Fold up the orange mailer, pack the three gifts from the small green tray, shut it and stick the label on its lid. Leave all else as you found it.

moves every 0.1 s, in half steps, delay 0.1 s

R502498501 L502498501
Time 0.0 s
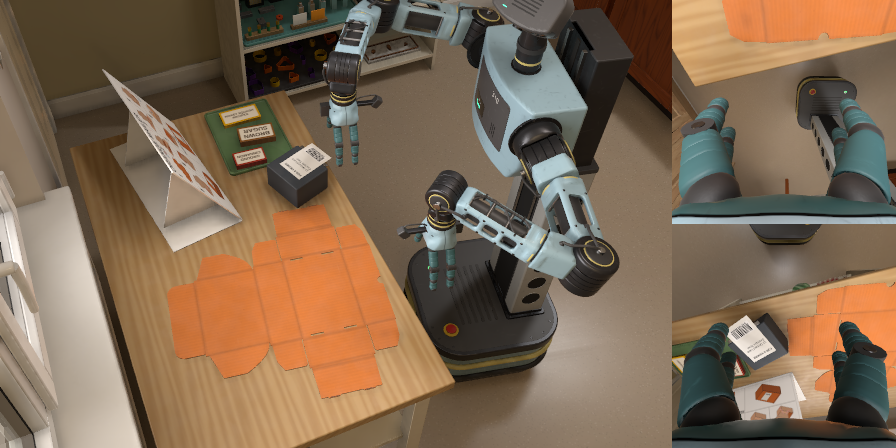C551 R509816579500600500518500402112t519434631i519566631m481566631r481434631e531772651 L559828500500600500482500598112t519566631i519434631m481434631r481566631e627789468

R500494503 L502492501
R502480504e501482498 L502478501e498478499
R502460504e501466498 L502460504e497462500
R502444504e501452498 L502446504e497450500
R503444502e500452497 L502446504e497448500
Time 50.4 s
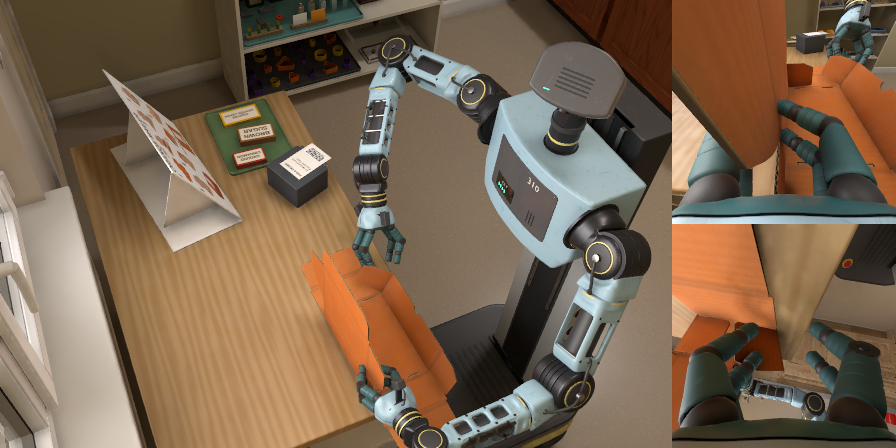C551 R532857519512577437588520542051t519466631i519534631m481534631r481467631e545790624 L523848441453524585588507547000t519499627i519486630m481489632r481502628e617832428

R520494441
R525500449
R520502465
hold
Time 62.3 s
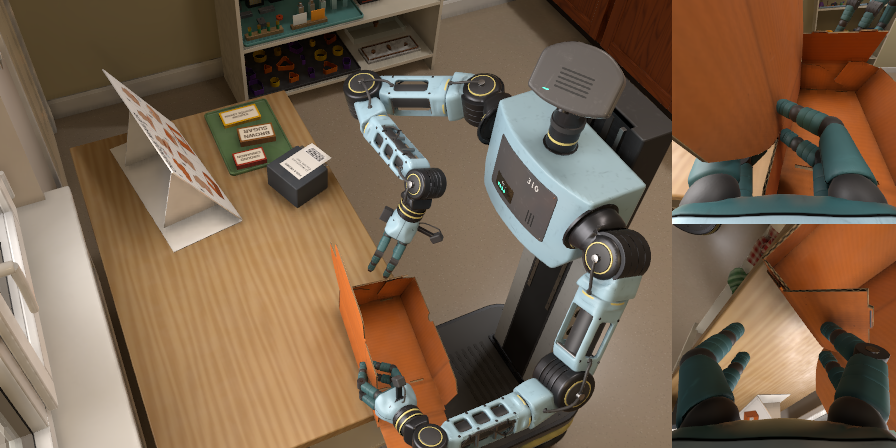C551 R534840510466593485466473410079t519451631i519546631m481549631r481451631e522790590 L524848442453524585588506546000t519499627i519487630m481490632r481502628e618833429

R539506474506580495500i500507500e485466383
R535512476490572503500i500507499e491454413
R530520479478562514500e496460433
R520526482471544526500e500480448
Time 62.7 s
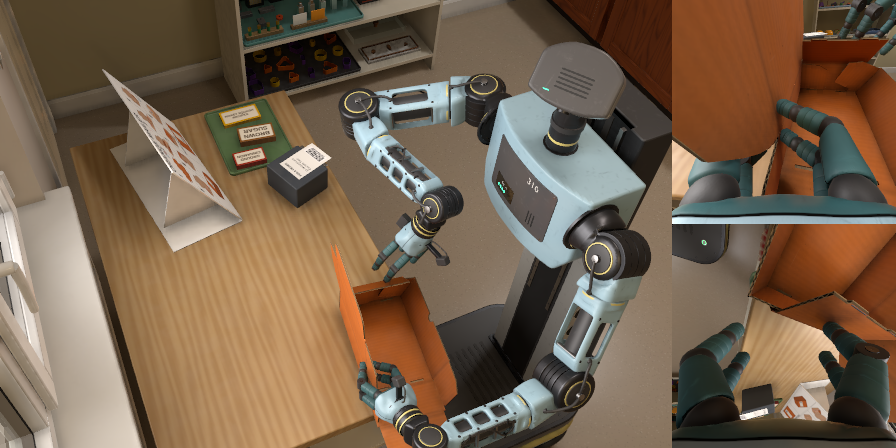C551 R540841507464593502431474432082t519451631i519549631m481549631r481451631e519787570 L524848442453524585588506546000t519499627i519487630m481490632r481502628e618833429

R510530483470522535500e503500458
R500526480473496535500e502504477
R489522475480472525500e498494503
R482516470485454514500i500501500e496480526
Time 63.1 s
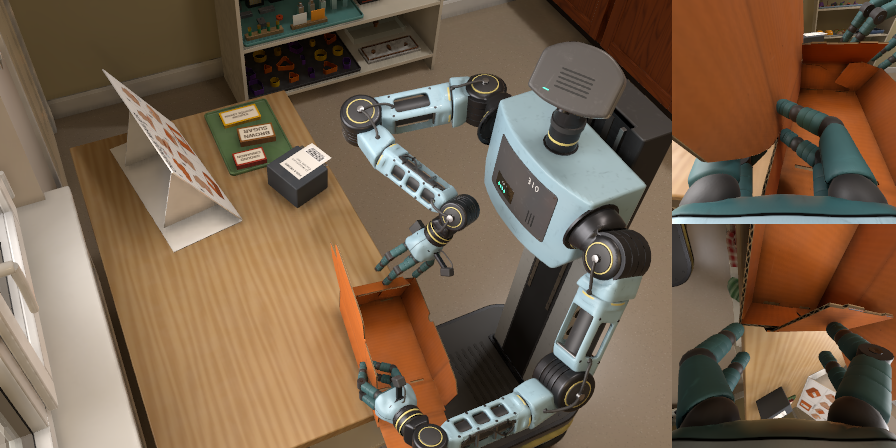C551 R541845504447585492430452447086t518450631i519552631m481549631r481451631e519785563 L524848442453524585588506546000t519499627i519487630m481490632r481502628e618833429

R479512470489448505500i500499500e496490554
R480510473490450500500t500502500e496490564
R484508478491456499500i500498500
R486506482493468500500i500498500
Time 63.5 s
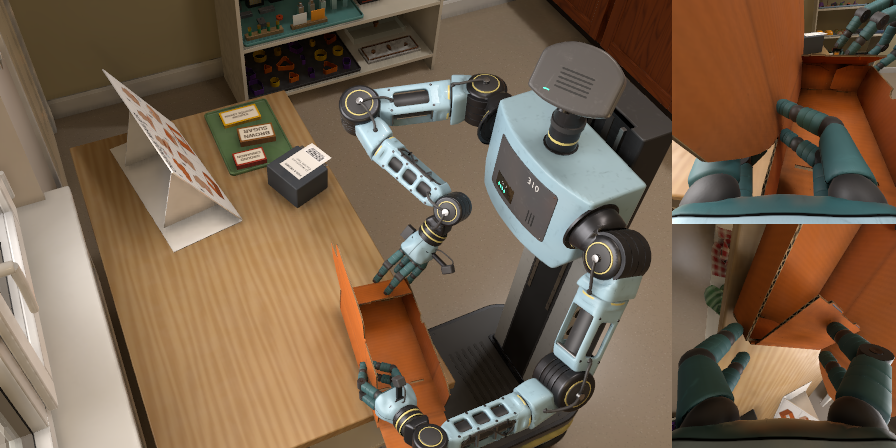C551 R538847499449582472448445434086t518450631i519552631m481549631r481451631e518783569 L524848442453524585588506546000t519499627i519487630m481490632r481502628e618833429

R491504489496480499500i500498500
Rt500503501i500497501
hold
Ri500497501
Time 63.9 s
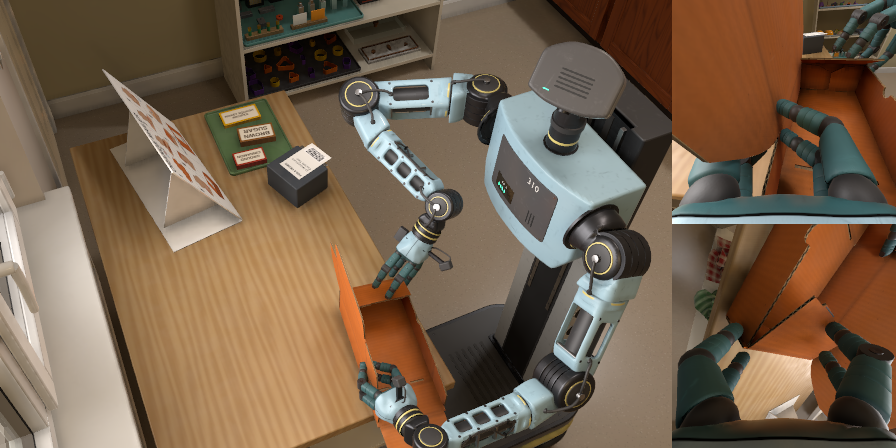C551 R537847498453581464456444430085t519450631i519551631m481549631r481451631e518782575 L524848442453524585588507547000t519499627i519487630m481490632r481502628e618833429

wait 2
R503504495504502498500t500504500i500496500
R507504493506502495500t500502500m500499500r500502500
R510508490511502488500t500505501i500492501m500493501r500508501
R508510489516498482500t500505501i500490501m500491501r500510501
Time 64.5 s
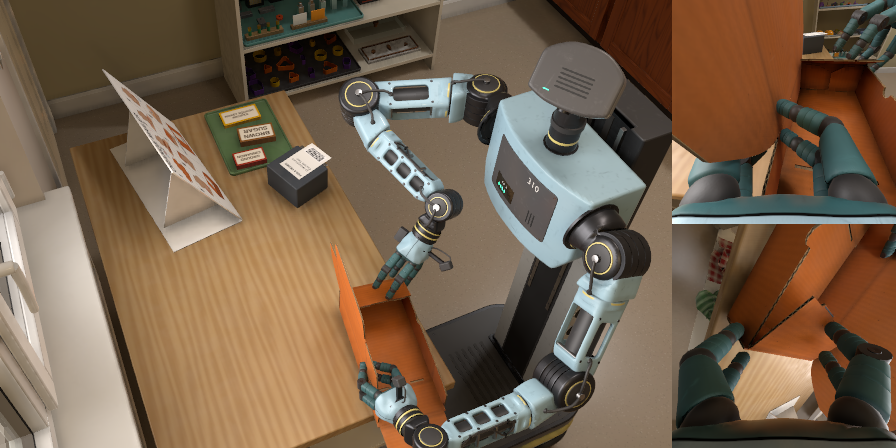C551 R538847497454582465455445429083t519451631i519550631m481549631r481451631e518782574 L524848442453524585588507547000t519499627i519487630m481490632r481502628e618833429

R502514487524496473500t500505500i500492501m500493500
R497518488530492465500t500503500i500495500m500497500r500504500
R492522487534492460500m500499499
R492526487532492459500t500502500i500497500
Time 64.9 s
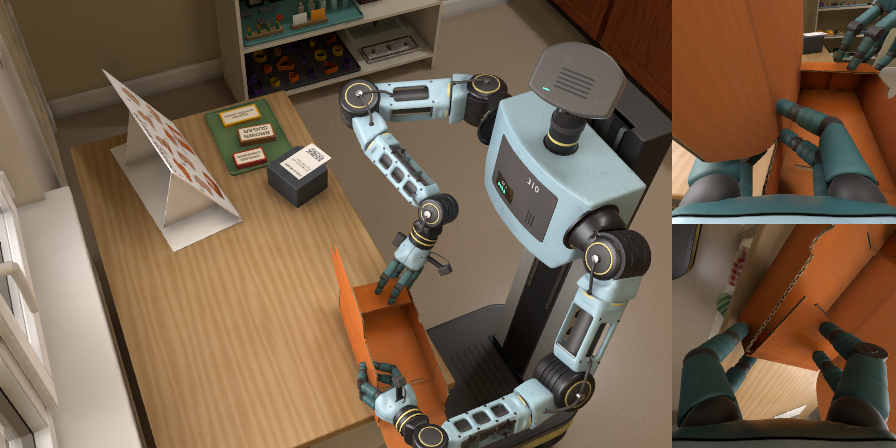C551 R539849496465590475450460423073t519455632i519544632m481541632r481460632e518781572 L524848442453524585588506547000t519499627i519487630m481490632r481502628e618833429

R492528487530494462500i500498500
R493528490523496467500t500501500i500499500m500501500r500499500
R496528492519496474500
R496526495514496480500i500501500m500501500
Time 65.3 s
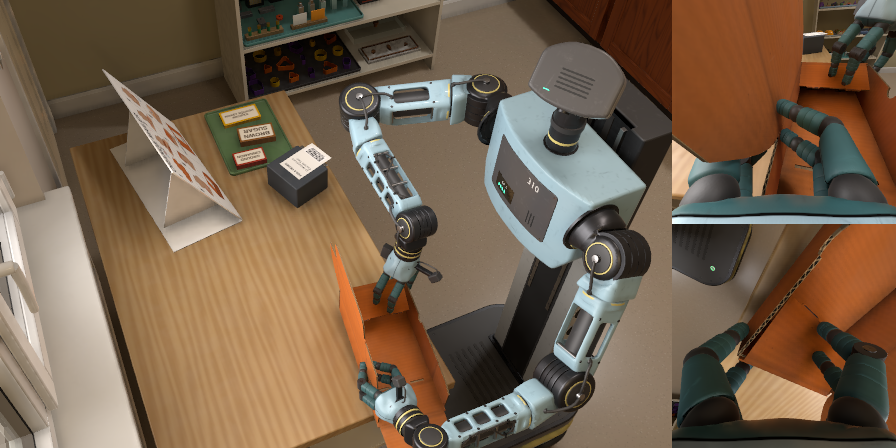C551 R538854494487599490447485416070t519456631i519542631m481542631r481460632e518782569 L524848442453524585588506547000t519499627i519487630m481490632r481502628e618833429

Rr500499500
R498512499505498493500
R498506499t500500499
hold
